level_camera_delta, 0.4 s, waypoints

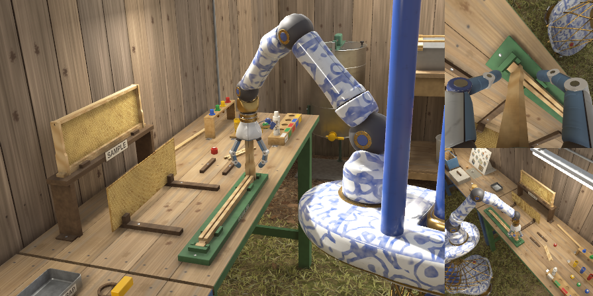R 57 638 1580, 0 100 0, -10 -1 -99, 68, tips 0 -42 145, 36 21 144, -37 21 144. Base. Camera 726, -2 35 94, 100 6 0

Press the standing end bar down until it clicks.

R500513500500500500501t500500500i499499500m501499500
